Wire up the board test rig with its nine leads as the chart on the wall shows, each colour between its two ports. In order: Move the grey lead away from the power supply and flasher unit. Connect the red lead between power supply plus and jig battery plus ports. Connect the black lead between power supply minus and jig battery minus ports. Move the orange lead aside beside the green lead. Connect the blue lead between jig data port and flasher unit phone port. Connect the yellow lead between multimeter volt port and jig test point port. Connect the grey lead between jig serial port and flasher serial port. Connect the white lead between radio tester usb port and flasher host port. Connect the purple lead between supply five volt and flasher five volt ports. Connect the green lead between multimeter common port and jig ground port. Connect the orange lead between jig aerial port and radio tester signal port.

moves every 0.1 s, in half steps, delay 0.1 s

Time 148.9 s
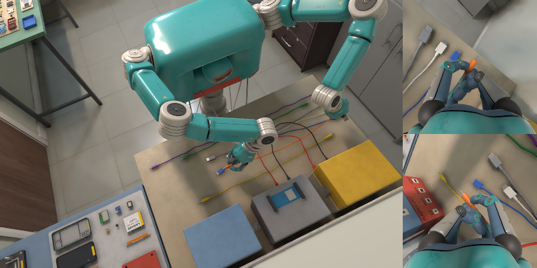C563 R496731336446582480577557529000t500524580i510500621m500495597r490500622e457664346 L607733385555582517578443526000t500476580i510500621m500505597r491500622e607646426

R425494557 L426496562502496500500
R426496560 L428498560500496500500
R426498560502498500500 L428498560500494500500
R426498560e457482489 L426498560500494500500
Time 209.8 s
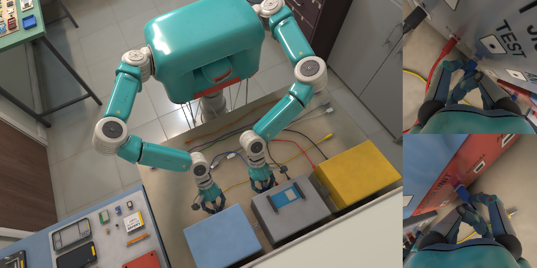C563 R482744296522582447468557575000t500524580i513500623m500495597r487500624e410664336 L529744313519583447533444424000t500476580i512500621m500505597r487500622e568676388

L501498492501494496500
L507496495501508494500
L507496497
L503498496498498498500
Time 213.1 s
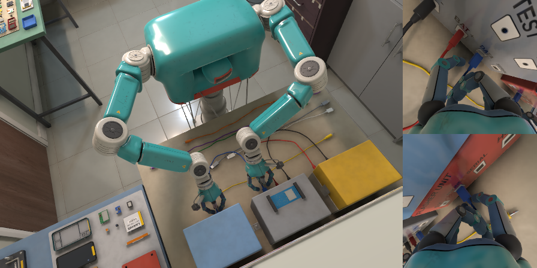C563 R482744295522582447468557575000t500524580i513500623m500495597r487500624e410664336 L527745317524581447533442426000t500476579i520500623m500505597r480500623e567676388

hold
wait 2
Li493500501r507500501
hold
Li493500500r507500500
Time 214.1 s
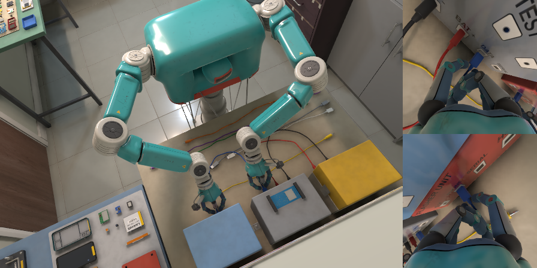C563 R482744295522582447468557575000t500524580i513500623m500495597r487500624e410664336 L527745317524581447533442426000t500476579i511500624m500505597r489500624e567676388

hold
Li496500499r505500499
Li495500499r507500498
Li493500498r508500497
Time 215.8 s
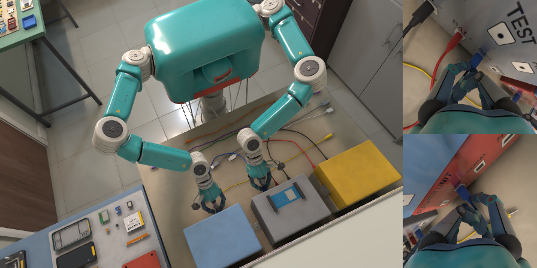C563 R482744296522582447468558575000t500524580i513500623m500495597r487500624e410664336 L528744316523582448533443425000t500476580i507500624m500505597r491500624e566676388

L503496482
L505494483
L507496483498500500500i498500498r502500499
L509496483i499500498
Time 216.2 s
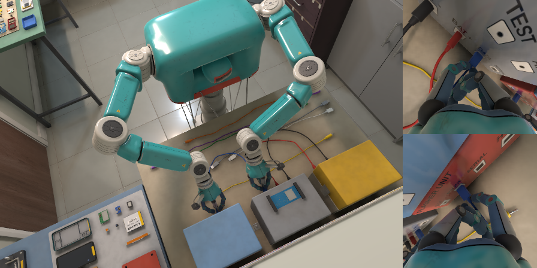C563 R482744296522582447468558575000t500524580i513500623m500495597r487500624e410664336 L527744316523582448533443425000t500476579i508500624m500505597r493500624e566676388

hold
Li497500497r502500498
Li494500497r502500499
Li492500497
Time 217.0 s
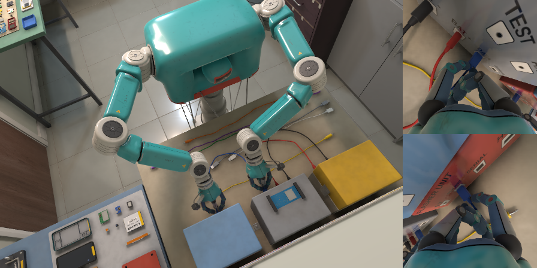C563 R482744296522582447468557575000t500524580i513500623m500495597r487500624e410664336 L527744316523582448533443425000t500476580i509500623m500505597r493500623e566676388

Li498500500r501500500
Li496500500
Li495500499r502500500
Li493500498r503500499
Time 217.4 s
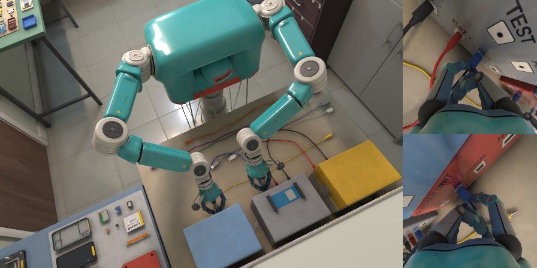C563 R482744296522582447468557575000t500524580i513500623m500495597r487500624e410664336 L527744316524582447533442425000t500476580i509500624m500505597r492500623e566676388

L498498500i499500499r498500500
Li502500499r494500500
Li507500500r493500500
Li507500500
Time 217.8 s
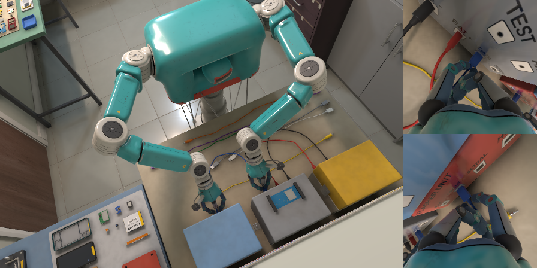C563 R482744296522582447468557575000t500524580i513500623m500495597r487500624e410664336 L527744316524582447533442425000t500476580i509500624m500505597r491500624e566676388

Li508500500r499500500
Li504500500
Li499500500
hold
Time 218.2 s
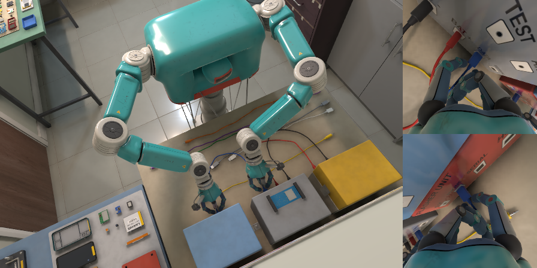C563 R482744295522582447468557575000t500524580i513500623m500495597r487500624e410664336 L527744316524582447533442425000t500476579i516500624m500505597r487500624e566676388

hold
Li498500499r500500499
hold
Lr499500500
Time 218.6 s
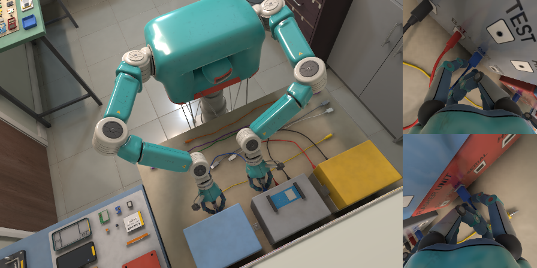C563 R482744295522582447468557575000t500524579i513500623m500495597r487500624e410664336 L527744316524582447533442425000t500476580i514500624m500505597r488500623e566676388

hold
R499494504 L499494504
R491484521 L493484521
R484472540 L484472540
R475458559500504498500 L477460559500496500500
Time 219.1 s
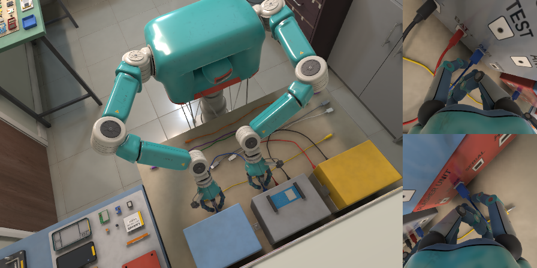C563 R481743298522582447468557576000t500524580i513500623m500495597r487500624e409663336 L526743318523582447533442425000t500476579i513500623m500505597r487500623e567675388

R471450568500510498500 L477454569500492500500e510460503
R483462548500520500500 L498464556500482500500e505468505
R497478522500530500500 L519480535502470500500
R503488509500534500500 L531490521502466500500
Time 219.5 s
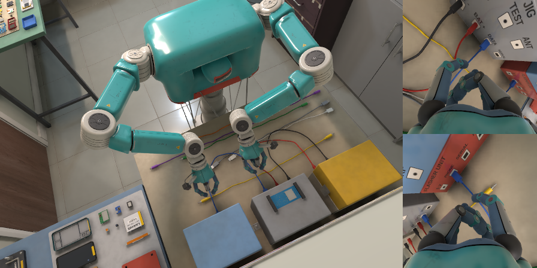C563 R476735310516582445477558579000t500524579i513500623m500495597r487500624e404656338 L524735331528582450541442429000t500476580i513500623m500505597r487500623e569668389

R503488505500536500500 L532488517500466500500
R503486505500536500500 L530488519500466500500
R503486505500536500500 L530490519500466500500
R504488503500536500500 L532492517500466500500
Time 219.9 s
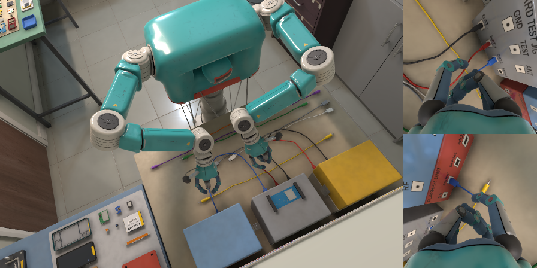C563 R477732311501582443499557582000t500524580i513500623m500495597r487500624e411656337 L531733335540582459558443442000t500476580i513500623m500505597r487500623e570667390

R504488503500536500500 L534492517500466500500
R503490505500534502500e538494502 L538492518500466498500
R503494505500534500500 L542496518500466498500
R504498503500534500500 L544500519500468500500
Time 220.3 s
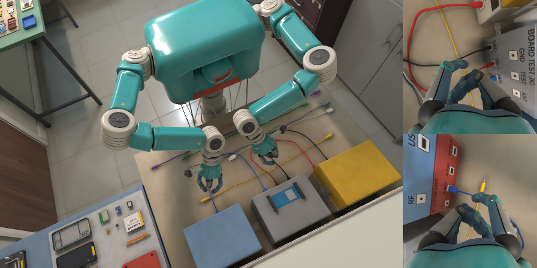C563 R477731311485582445521557579000t500524580i513500623m500495597r487500624e419656337 L540732339550582471571442459000t500476580i513500623m500505597r487500623e572668390

R504502501500536500500 L543500521500468500500
R504502501500536500500 L545500521500466500500
R504502501500534500500 L547502521500466500500e521500509
R504502501500534500500 L547502521500466500500
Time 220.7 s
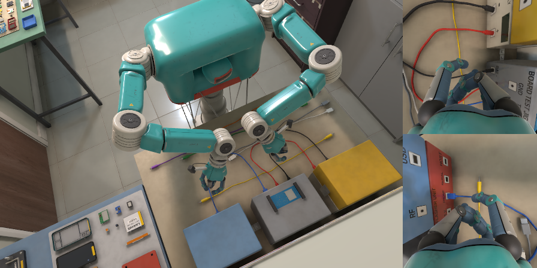C563 R478731311473582450540557572000t500524580i513500623m500495597r487500624e427658337 L549733343555582483578443476000t500476580i513500623m500505597r487500623e576669392

R504502503500534500500 L547500521500466500500
R504502501500534500500 L547502521502466500500e517494509
R502500500500536500500 L547502521500466500500e517482511
R502500500500536500500 L546500519500468500500
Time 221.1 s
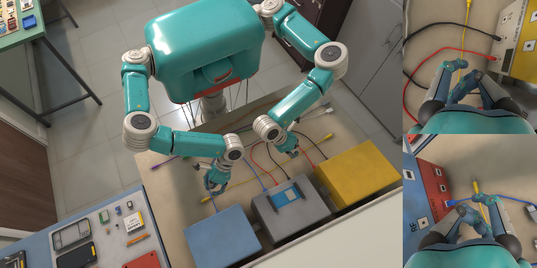C563 R479732311459582460559557557000t500524580i513500623m500495597r487500624e433661338 L561734348557582500582443499000t500476579i513500623m500505597r487500623e581668394

R502502502500534502500 L547502521500468500500
R504502501500534502500 L549502522500466500500
R504504501500534500500 L549502522500466500500e520494513
R505512497498534500500 L557514525500468500500e520490513
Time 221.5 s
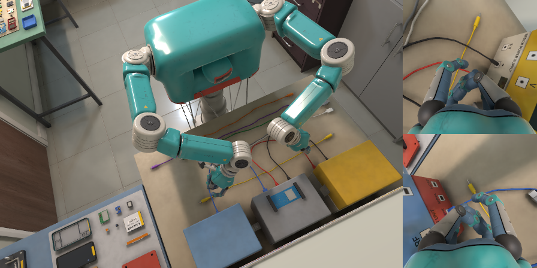C563 R479733311449582473572557539000t500524579i513500623m500495597r487500624e439665339 L572735353555582514580443520000t500476580i513500623m500505597r487500623e586668397

R505520493498534500500 L564526530500470500500e533506521
R507528491500530500500 L563532528500474500500e532516519
R507536491500524500500 L553532524500480500500
R503530490500518500500 L536522518500488500500
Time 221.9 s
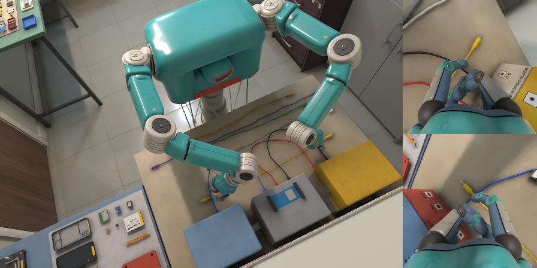C563 R481739310444582486579557521000t500524580i513500623m500495597r487500624e445672340 L585741359551582526573443537000t500476580i513500623m500505597r487500623e592668401

R503520494500512500500 L524514514500492500500
R502506498 L513506508
hold
hold
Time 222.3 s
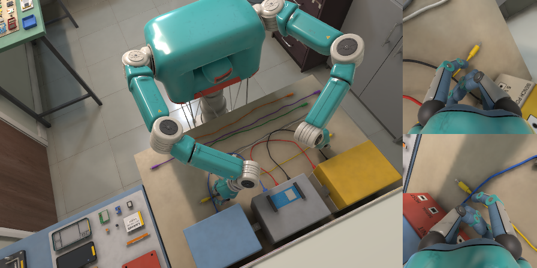C563 R482743308443582490581557515000t500524580i513500623m500495597r487500624e449677341 L590744362549582529571443541000t500476580i513500623m500505597r487500623e596671404

hold
R490500500500492500500 L509498507
R480500499500484500500 L518500517
R468502499498476500500 L527502524500502498500
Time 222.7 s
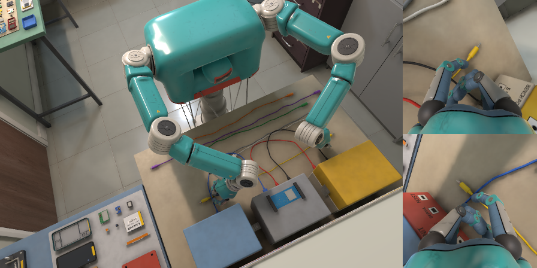C563 R480743308444582488580557518000t500524580i513500623m500495597r487500624e447676341 L591745363550582529571443541000t500476580i513500623m500505597r487500623e596671404

R462504498498472500500 L533506525
R470510499500480500500 L525512520500502500500
R484516500e484498498 L513516510
R492518501500498500500 L505516505
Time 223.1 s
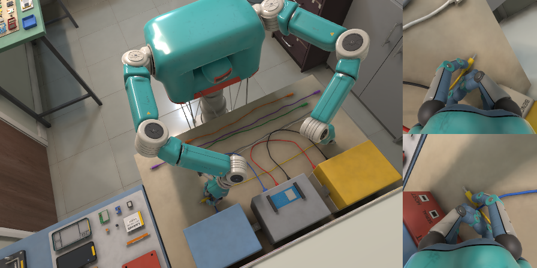C563 R474746307447582478576558530000t500524580i513500623m500495597r487500624e439674338 L597747367550582528572442539000t500476579i513500623m500505597r487500623e601671408

R498514502 L502514502
R500512502 L500510502
R500510502 L500508502
R500508502 L500508502
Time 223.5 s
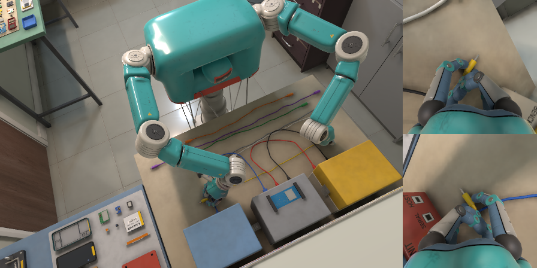C563 R473749307447582478576558530000t500524579i513500623m500495597r487500624e439675338 L597750367550582528572442539000t500476580i513500623m500505597r487500623e601673408

R500508502r499500500 L500506502
Rr499500499
Rr498500499 Li501500500
Ri500500501r498500500 Li502500501r499500500
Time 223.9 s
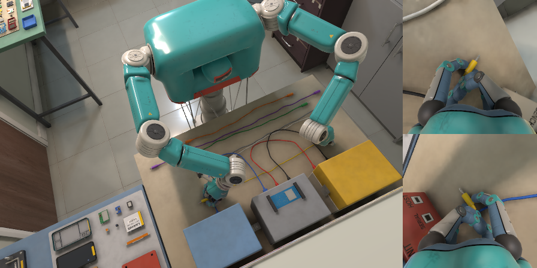C563 R473750307447581478576558530000t500524580i513500623m500495597r487500623e439676338 L597751367551582528571442540000t500476580i513500623m500505597r487500623e601674408

R500506502502498498500
Ri502500502r498500502
Ri503500503 L498504500i503500502r499500501
hold
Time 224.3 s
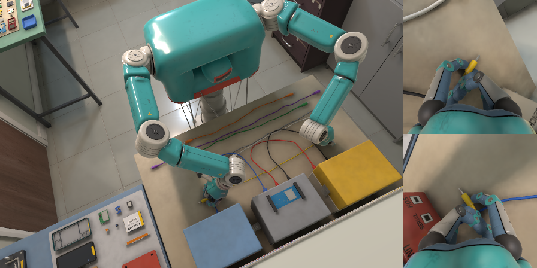C563 R473750307447582478576558531000t500524580i512500623m500495597r486500622e439676338 L597751368551582528571442539000t500476580i513500623m500505597r487500623e601674408

Li495500500r505500500
R500508500 Li485500491r515500491
Lr515500491
Li488500492r511500493
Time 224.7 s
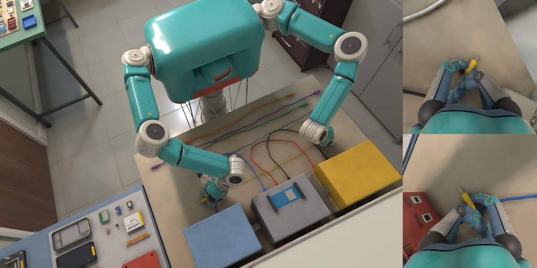C563 R473749307447582478576558531000t500524580i512500623m500495597r486500623e439676338 L597751368551582528571442539000t500476580i510500622m500505597r490500622e601674408

Li490499494
L500502500i490499495
Li491499495
Li491499496
Li491499496
Li492499496r509499495
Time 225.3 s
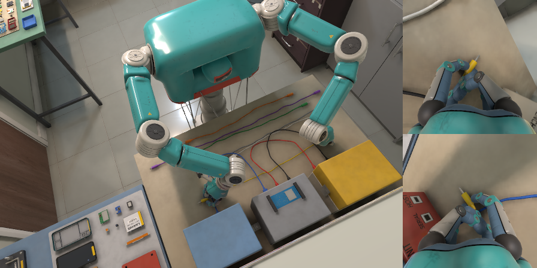C563 R473749307447582478576558531000t500524580i512500623m500495597r486500623e439676338 L597752368551582528572442539000t500476580i510500621m500505597r490500621e601674408

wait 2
Li493500500r508500499
Li485500491r515500491
hold
Li485500489r515500489
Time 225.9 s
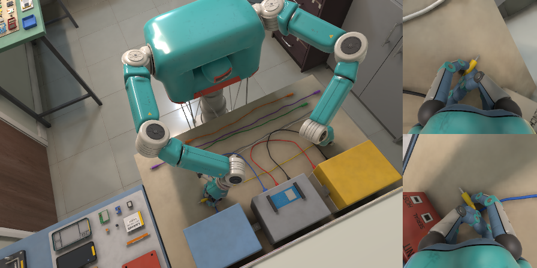C563 R473749307447582478576558531000t500524580i512500623m500495597r486500623e439676338 L597751367551582528572442539000t500476580i510500623m500505597r490500623e601674408

hold
Li486500491
Lr514500491
hold
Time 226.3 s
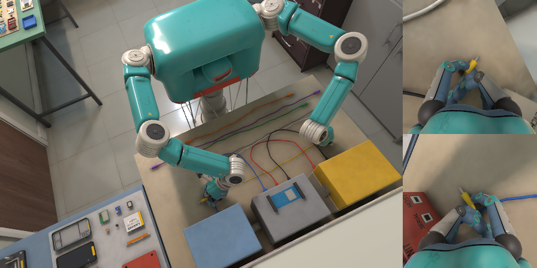C563 R473749307447582478576558531000t500524580i512500623m500495597r486500623e439676338 L597752368551582528572442539000t500476580i510500621m500505597r491500621e601674408

hold
Ri485500491r514500493
Rr515500492
hold
Ri489500494r511500494
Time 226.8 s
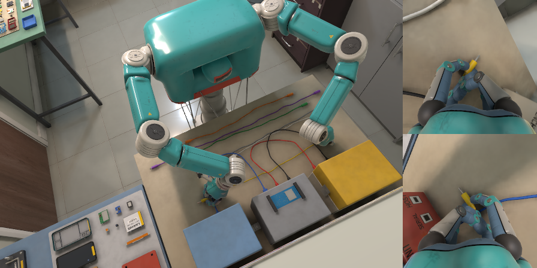C563 R473750307447582478576558531000t500524580i510500622m500495597r489500622e439676338 L597752368551582528572442539000t500476580i510500621m500505597r491500621e601674408

hold
hold
Ri489500495
hold
Ri490501495
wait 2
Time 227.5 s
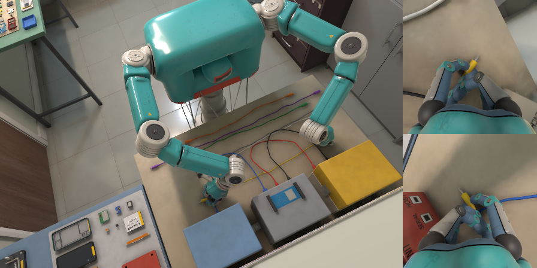C563 R473750307447582478576557531000t500524579i509500622m500495597r490500622e439676338 L597752368551582528572442539000t500476580i510500621m500505597r491500621e601674408

Ri490500496r510500497
Ri485500491r515500491
hold
hold
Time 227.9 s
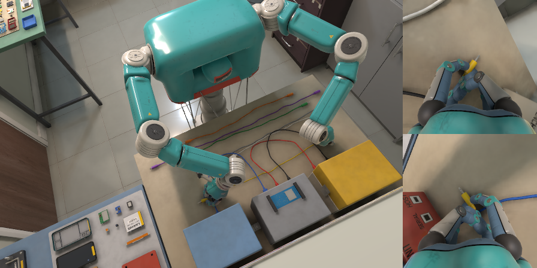C563 R473750307447582478576557531000t500524580i510500622m500495597r490500622e439676338 L597752368551582528572442539000t500476580i510500621m500505597r491500621e601674408

Rr514500491
hold
hold
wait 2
R500498500 L498494500
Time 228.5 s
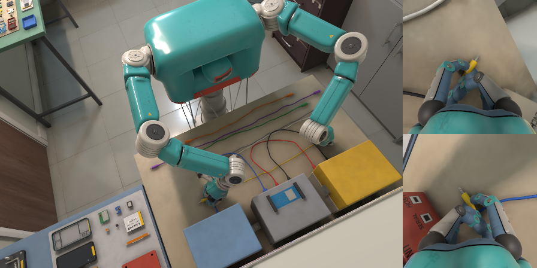C563 R473750307447582478576557531000t500524579i509500622m500495597r490500621e439676338 L597752368551582528572442539000t500476580i510500621m500505597r491500621e601674408

R500488500 L498486500
R502478500 L498476500
R504472503 L498472502
R501480504 L498480502
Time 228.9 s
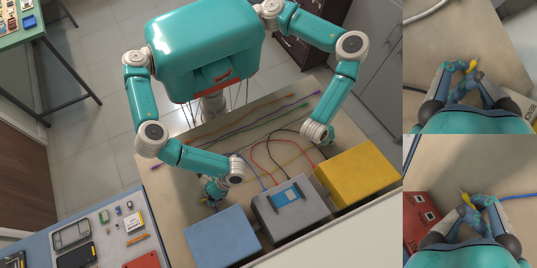C563 R473747307447582478576557531000t500524580i509500622m500495597r490500621e438675338 L597749367550582528572442539000t500476580i510500621m500505597r491500621e601672409

hold
hold
hold
R484480510500496500500 L484480510500504500500
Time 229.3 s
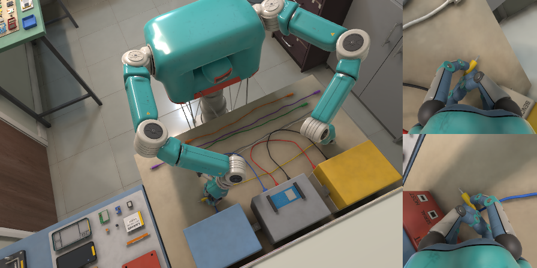C563 R473746307447582478576557531000t500524580i509500622m500495597r490500621e438673338 L597747367550582528572442539000t500476580i510500621m500505597r491500621e601671409

R470462522500492500500 L467464519500508500500
R461454545498486500500 L456458540500516500500e508466513
R457456568500480500500 L453460560500522500500e515462522
R461460583500478500500e451450503 L457466572500524500500e516466525
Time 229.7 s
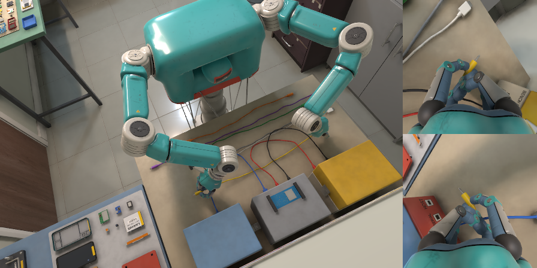C563 R467738314449582473573557537000t500524580i509500622m500495597r490500621e430667336 L589740373553582523575443532000t500476580i510500621m500505597r491500621e602667410

R464466590500478500500 L460474577500524500500
R466466594500478500500 L460478579500524500500
R466468594502478500500 L460478579500524500500
R470468593502476500500 L460476577500526500500
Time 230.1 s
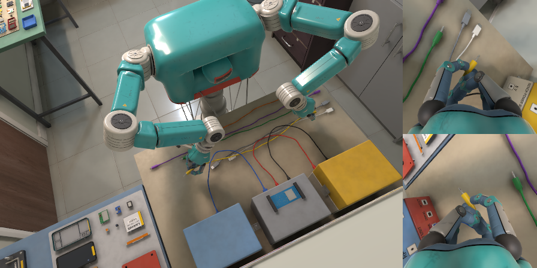C563 R459731334455582464565557549000t500524580i509500622m500495597r490500621e421657337 L580735390556582512580443518000t500476579i510500621m500505597r491500621e606660416

R481470586502474500500 L463476569502528500500
R517474563500472500500 L472478536502528500500
R553478538500470500500 L482480501500528500500
R575480524502466502500e569484512 L489482482500530500500
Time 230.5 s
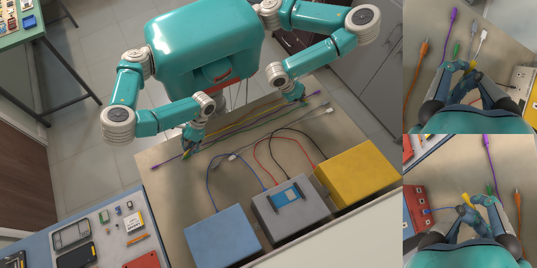C563 R459726349463582456553557562000t500524579i509500622m500495597r490500621e421652338 L573730400557582500582443500000t500476580i510500621m500505597r491500621e606657417

R582482517502466500500 L492482474502530500500
R583482515500466500500 L492480474502528500500
R583482515500466500500 L492480472500530500500
R583482515500466500500 L492480472500530500500e495482505
